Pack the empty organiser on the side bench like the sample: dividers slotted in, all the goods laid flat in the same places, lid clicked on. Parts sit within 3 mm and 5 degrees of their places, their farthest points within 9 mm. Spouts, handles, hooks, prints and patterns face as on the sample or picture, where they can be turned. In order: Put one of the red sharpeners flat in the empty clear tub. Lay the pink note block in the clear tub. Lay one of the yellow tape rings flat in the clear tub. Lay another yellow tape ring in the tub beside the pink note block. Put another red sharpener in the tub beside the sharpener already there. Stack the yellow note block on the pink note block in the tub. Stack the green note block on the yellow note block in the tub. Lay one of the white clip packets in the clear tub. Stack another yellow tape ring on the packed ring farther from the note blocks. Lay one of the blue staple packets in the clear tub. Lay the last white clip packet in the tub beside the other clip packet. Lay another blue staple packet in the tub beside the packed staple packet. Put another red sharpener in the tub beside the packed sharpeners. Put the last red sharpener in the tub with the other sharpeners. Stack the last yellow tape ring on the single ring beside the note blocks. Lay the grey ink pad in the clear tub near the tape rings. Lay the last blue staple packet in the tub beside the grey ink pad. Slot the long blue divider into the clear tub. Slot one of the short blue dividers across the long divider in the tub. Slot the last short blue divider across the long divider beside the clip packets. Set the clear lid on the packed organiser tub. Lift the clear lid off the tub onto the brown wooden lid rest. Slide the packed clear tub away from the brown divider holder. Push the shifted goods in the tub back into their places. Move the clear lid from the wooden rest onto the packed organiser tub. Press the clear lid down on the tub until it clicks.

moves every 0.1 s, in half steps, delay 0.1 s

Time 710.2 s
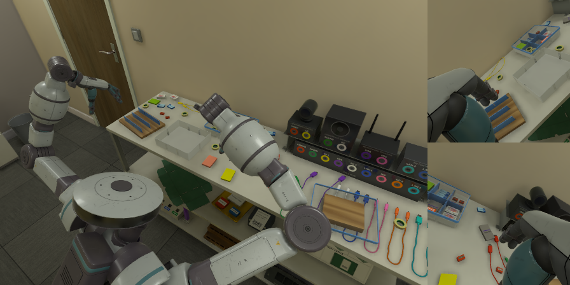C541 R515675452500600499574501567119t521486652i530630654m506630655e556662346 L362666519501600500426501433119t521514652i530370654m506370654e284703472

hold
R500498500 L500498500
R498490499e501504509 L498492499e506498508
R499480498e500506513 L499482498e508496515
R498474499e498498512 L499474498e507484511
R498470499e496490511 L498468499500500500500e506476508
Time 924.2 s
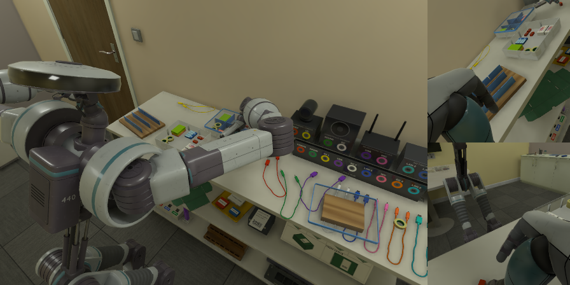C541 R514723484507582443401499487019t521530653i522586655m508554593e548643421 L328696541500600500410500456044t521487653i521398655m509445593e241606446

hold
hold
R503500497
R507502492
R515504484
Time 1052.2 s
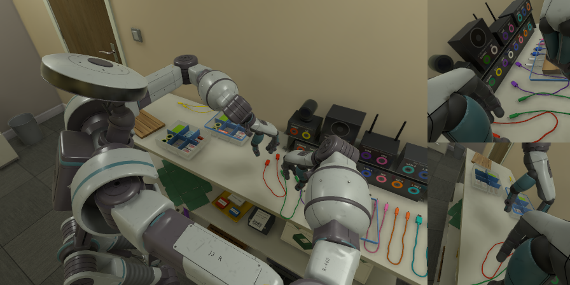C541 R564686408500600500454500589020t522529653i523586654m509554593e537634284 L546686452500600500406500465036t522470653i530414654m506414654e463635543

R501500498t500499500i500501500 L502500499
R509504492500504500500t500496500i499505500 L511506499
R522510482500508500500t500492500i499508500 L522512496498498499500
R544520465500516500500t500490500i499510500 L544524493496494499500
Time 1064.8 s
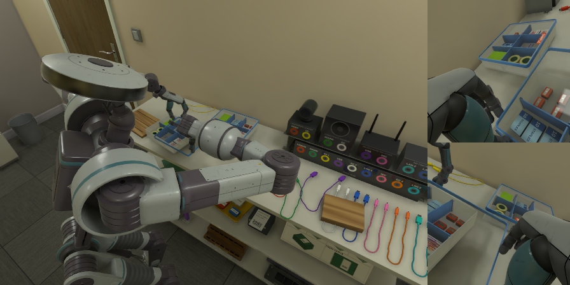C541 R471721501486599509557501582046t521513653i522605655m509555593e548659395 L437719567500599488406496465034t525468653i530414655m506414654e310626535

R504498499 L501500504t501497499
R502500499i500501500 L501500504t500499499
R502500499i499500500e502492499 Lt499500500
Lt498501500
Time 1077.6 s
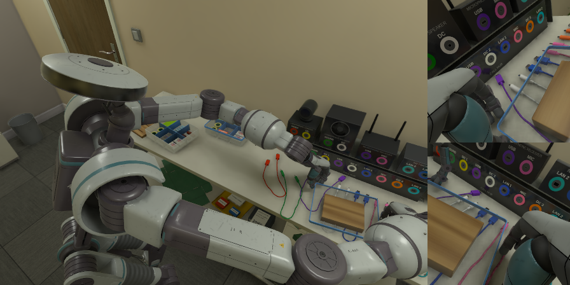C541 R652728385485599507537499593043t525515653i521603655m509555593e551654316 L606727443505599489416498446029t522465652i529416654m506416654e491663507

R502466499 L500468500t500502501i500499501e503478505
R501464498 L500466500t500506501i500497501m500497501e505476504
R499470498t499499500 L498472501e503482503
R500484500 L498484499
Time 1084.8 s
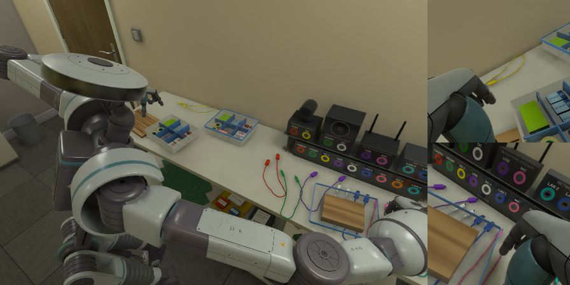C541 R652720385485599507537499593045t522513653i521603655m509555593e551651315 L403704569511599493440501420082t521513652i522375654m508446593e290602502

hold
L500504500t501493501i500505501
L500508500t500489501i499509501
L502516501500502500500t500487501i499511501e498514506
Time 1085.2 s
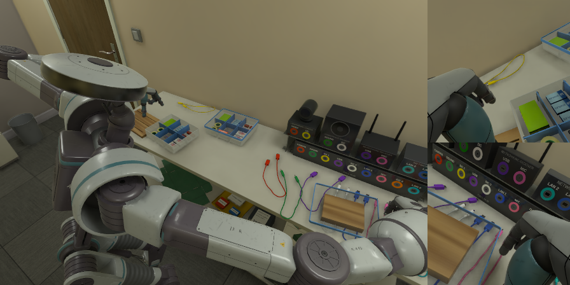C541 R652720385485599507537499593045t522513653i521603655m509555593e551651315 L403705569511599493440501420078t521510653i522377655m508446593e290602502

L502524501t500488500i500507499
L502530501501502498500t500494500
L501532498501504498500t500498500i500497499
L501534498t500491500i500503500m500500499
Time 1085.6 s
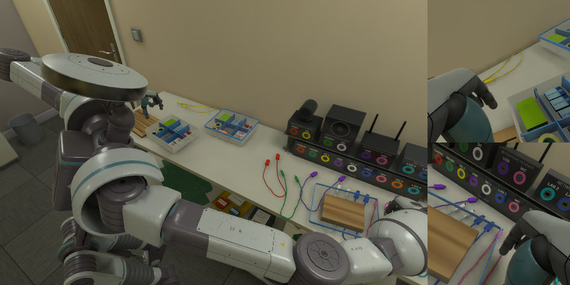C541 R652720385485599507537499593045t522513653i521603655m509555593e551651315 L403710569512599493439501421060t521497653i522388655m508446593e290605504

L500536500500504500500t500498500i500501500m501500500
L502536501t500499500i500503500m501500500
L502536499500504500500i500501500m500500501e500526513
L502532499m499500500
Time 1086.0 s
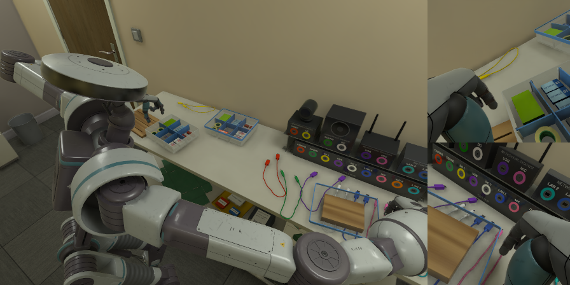C541 R652720385485599507537499593045t522513653i521603655m509555593e551651315 L403718569512599492437501422057t521494653i521388655m509446593e291608507

L502526499501502498500
L506520495501502498500
L508512494
L508504494
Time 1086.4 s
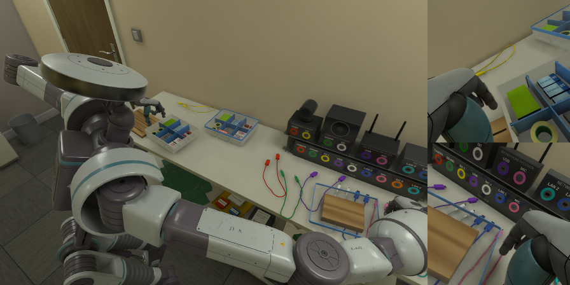C541 R652720385485599507537499593045t522513653i521603655m509555593e551651315 L404723568513599492435502424057t521495653i522389655m508446593e291613509

L506502494
L506500494
L507500492
L509500492
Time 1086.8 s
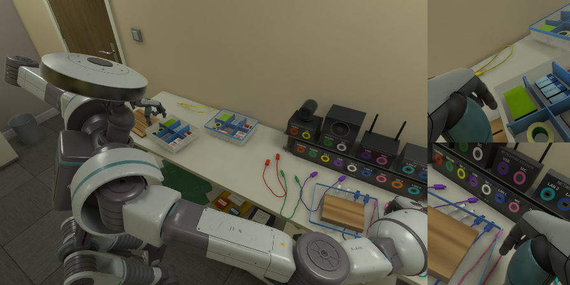C541 R652720385485599507537499593045t522513653i521603655m509555593e551650315 L406724567512599492435502424057t520495653i522389655m508446593e291615509

L509500490t502500500
L511500491
L512500489
L512500489t502500500
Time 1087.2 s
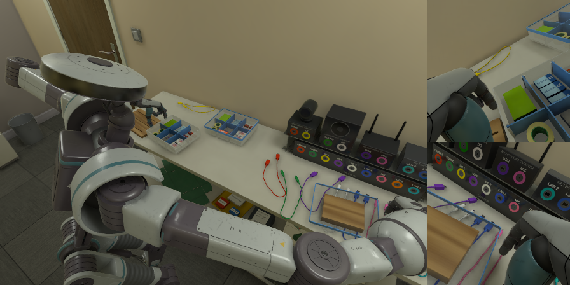C541 R652720385485599507537499593045t522513653i521603655m509555593e551651315 L408724565512599492435502424057t521495653i521389655m508446593e291616510

L512500489i500500499
L512500489
L512500489
L511500491t502500501
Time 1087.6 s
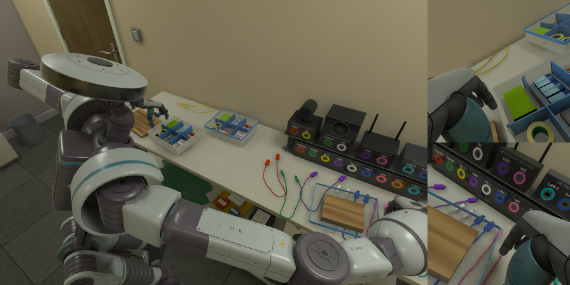C541 R652720385485599507537499593045t522513653i521603655m509555593e551650315 L410724562512599492435502424057t521495653i521390654m508446593e291618510

L509500492
L506500494
L506500495t501499500i500500501
hold
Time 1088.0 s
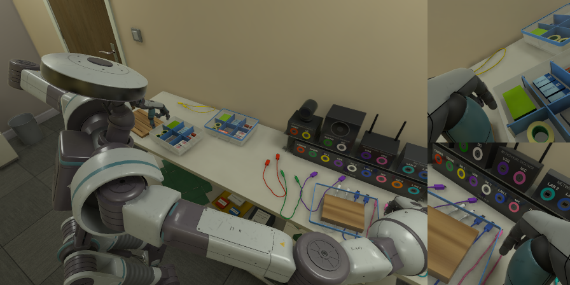C541 R652720385485599507537499593045t522513653i521603655m509555593e551650315 L412724561512599492435502424057t522495654i521389654m508446593e291620511

hold
Lt500501500i500501500
Lt500497500i501505500m500500499
Lt500492500i501510500m501501496
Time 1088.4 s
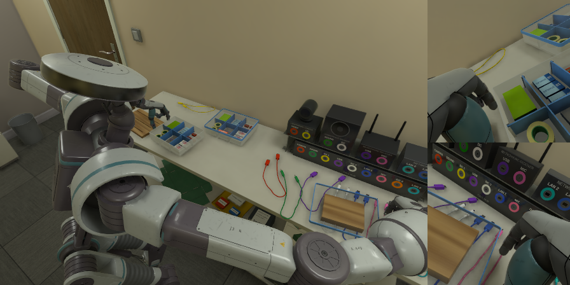C541 R652720385485599507537499593045t522513653i521603655m509555593e551650315 L412724561512599492435502424057t522495654i521390655m508446593e291620511

Lt500488500i501512500
L501500498t500493500i500505500m500500496
L503500497t500499500i500498500m500500496
L506500495t500504500i500494500m500500496
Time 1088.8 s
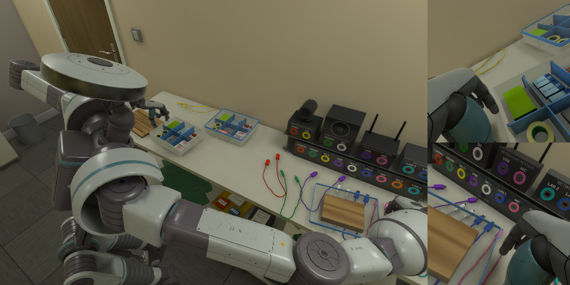C541 R652720385485599507537499593045t522513653i521603655m509555593e551650315 L412724561512599492435502424042t522485654i522400655m509446588e291620511

L509502492t500505500i500494500m500500496
L509502492t500505500i500495500m500499498e501512502
L509502492t500504500i500496500m500499500e501512502
L508500494t500504500m500500503e499508502
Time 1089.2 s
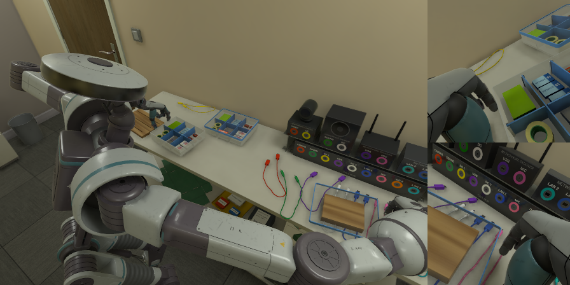C541 R652720385485599507537499593045t522513653i521603655m509555593e551651315 L414724559512599492436502424050t521490654i522394655m509446584e291622512

L506500495i500497500m500500504
hold
L498500499499500502500m500500503
L495498503
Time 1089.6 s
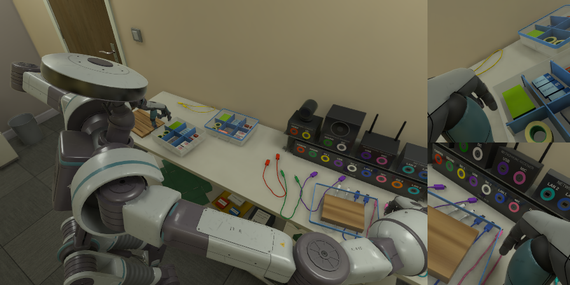C541 R652720385485599507537499593045t522513653i521603655m509555593e551651315 L415724559512599492435502424054t521492654i521391655m509446588e291623512

L494492506m500500502
L491484508t500502500i500499500m500500504
L494468506m500500503
L497464503
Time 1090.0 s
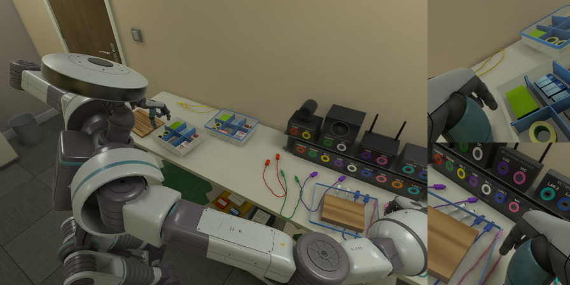C541 R652720385485599507537499593045t522513653i521603655m509555593e551651315 L413721560512599492435501424055t521494654i522390655m509446592e291620511

hold
L500496500
hold
L501500498t500504500i500496500
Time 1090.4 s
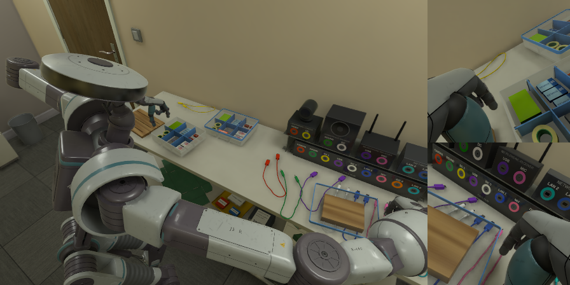C541 R652720385485599507537499593045t522513653i521603655m509555593e551651315 L413717560512599492435501424056t521495654i521390655m509446593e291617510

L499500491501500502500t500508500i500492500
L498498480t500510500i500489500
L498498466505500506500t500511499i500489499
L496498451506500508500t500511498i500490498
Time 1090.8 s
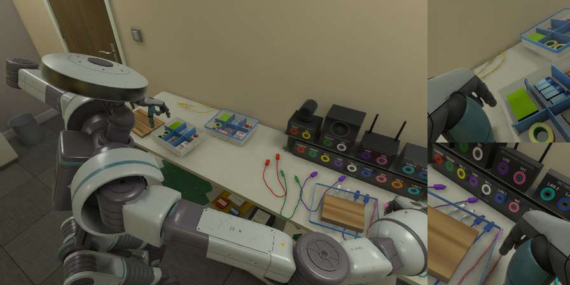C541 R652720385485599507537499593045t522513653i521603655m509555593e551651315 L413717557510599493435501424070t521503654i521380655m509446593e290617509

L494498444507498511500
L496498459
hold
hold
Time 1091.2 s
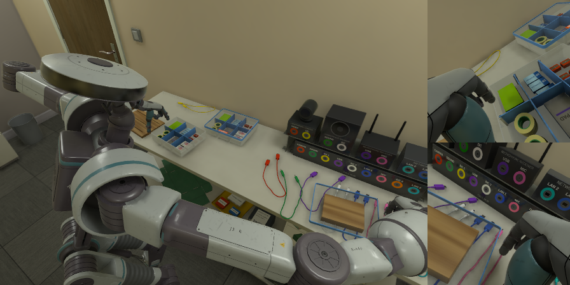C541 R652720385485599507537499593045t522513653i521603655m509555593e551651315 L412717548505600497436501423083t521512652i521372653m509446593e288619506

hold
L500500500499502502500
Le500504500
L500500500500500500500
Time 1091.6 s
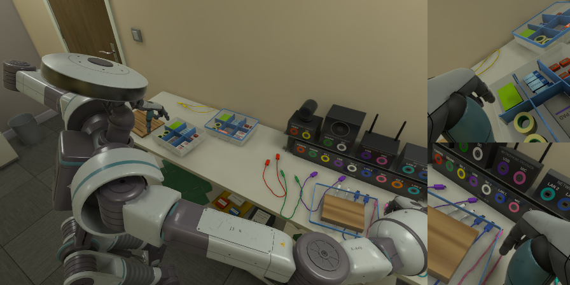C541 R652720385485599507537499593045t522513653i521603655m509555593e551651315 L412717548504600497435500424083t521512652i521372653m509446593e288618506

hold
L500500500
hold
hold
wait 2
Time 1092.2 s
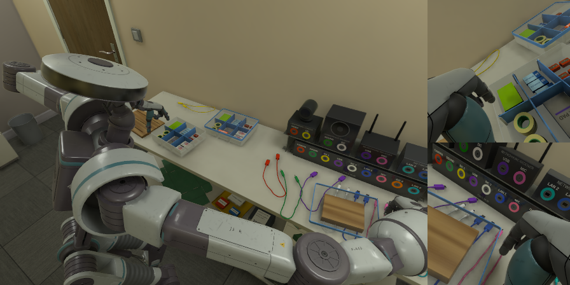C541 R652720385485599507537499593045t522513653i521603655m509555593e551651315 L412717548504600497436500423083t521512652i521372653m509446593e288620506

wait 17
L499490502499508502500
L499482502499518502500
L501486504499532504500e516448509
L500494506497544503500e519448514
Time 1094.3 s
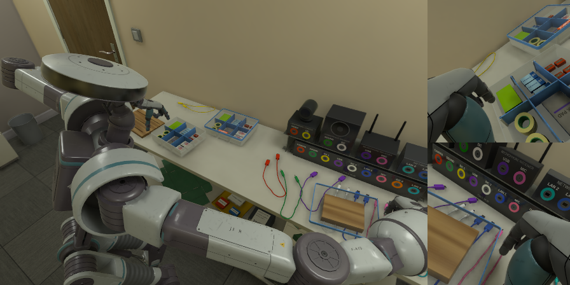C541 R652720385485599507537499593045t522513653i521603655m509555593e551651315 L412715548503600496429499430083t521512652i521372653m509446593e289615506

L500498508497550503500e529438521
L500500508499548504500e539430529
L500500506499544504500e542438532
L500500506499542504500
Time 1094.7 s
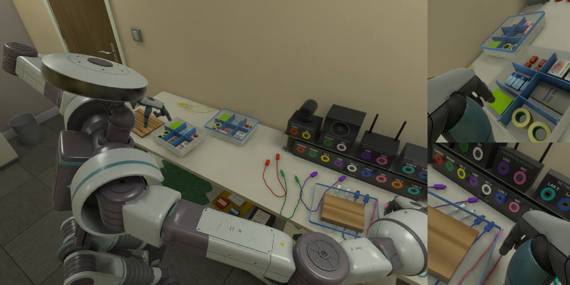C541 R652720385485599507537499593045t522513653i521603655m509555593e551651315 L411714550497600495409496459083t521512652i521372653m509446593e295602511

L500500508499544504500
L498500508499550504500
L500498506501554504500
L500498506503562505500
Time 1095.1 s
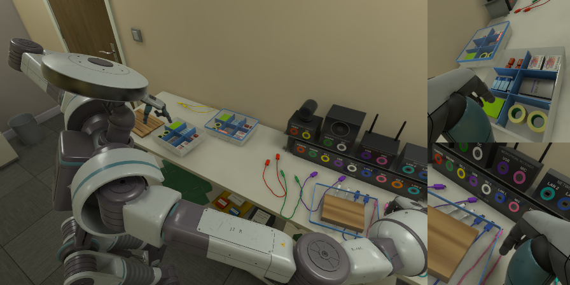C541 R652720385485599507537499593045t522513653i521603655m509555593e551651315 L411714551493600497401492492083t521513652i521372653m509446593e299601516

L500498508503570505500
L497498510502576507500
L497500510504576507500
L496510511505566506500
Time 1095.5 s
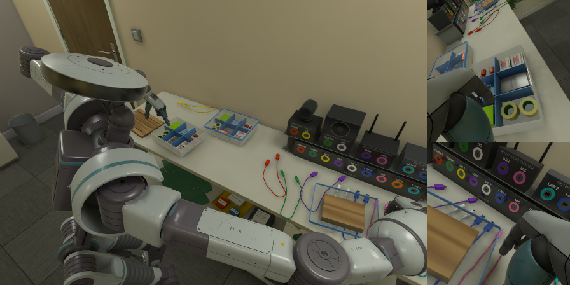C541 R652720385485599507537499593045t522513653i521603655m509555593e551651315 L411713553489599505410488542083t521513652i521372653m509446593e301611522

L496522513505552504500
L494530513503534503500
L495530511501518502500e517518520
L498522508
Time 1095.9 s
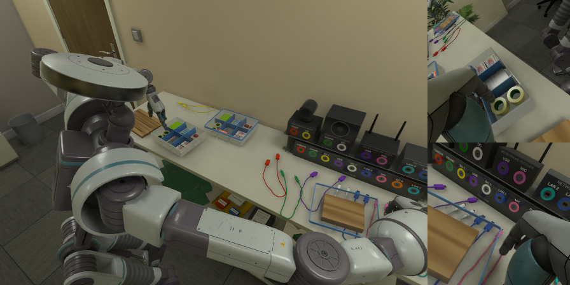C541 R652720385485599507537499593045t522513653i521603655m509555593e551651315 L410718556490599511430485569083t521513652i521372653m509446593e306616530

hold
hold
hold
hold
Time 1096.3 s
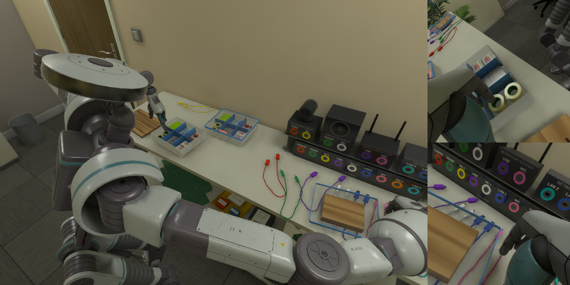C541 R652720385485599507537499593045t522513653i521603655m509555593e551651315 L410720557490599511431485570083t521513652i521372653m509446593e308618531

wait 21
L500502500
hold
L500504500
L500508500
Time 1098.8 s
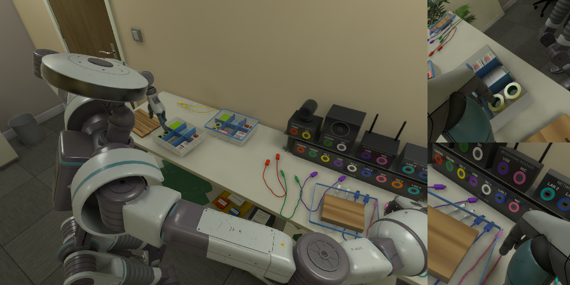C541 R652720385485599507537499593045t522513653i521603655m509555593e551651315 L410720557489599511430484570083t521513652i521372653m509446593e308618531

L500510500
L500510500
L500510500
L500510500
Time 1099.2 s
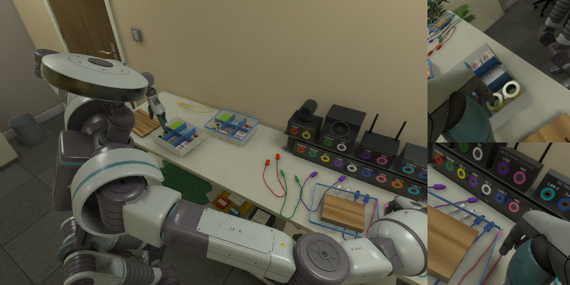C541 R652720385485599507537499593045t522513653i521603655m509555593e551651315 L409723557489599511430484570083t521513652i521372653m509446593e308618532

L500510500
L500510500
L500512500
L500512500
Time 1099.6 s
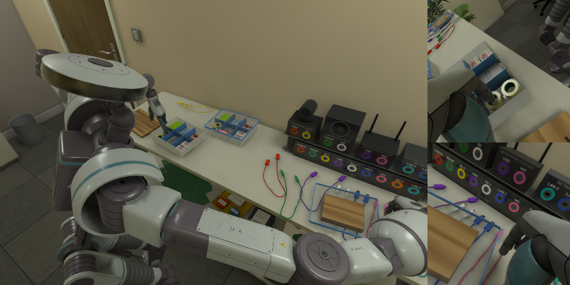C541 R652720385485599507537499593045t522513653i521603655m509555593e551651315 L410725557489599511430484570083t521513652i521372653m509446593e309618532

L500510500
L500510500
L500508500
L500508500
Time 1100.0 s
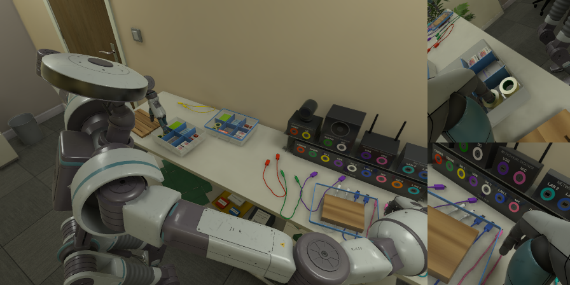C541 R652720385485599507537499593045t522513653i521603655m509555593e551651315 L410727557489599511430484570083t521513652i521372653m509446593e309618533

hold
hold
L500500500
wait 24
L498502499
L498502501
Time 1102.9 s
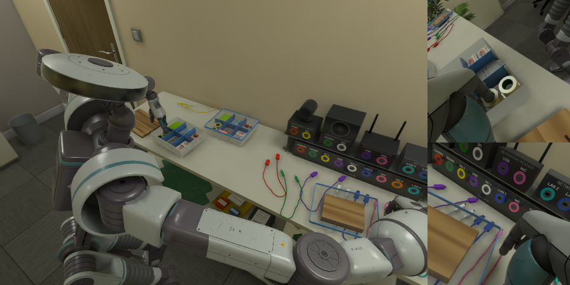C541 R652720385485599507537499593045t522513653i521603655m509555593e551651315 L410728557489599511430484570083t521513652i521372653m509446593e310619534

L497500503
L498500506
hold
L499502502
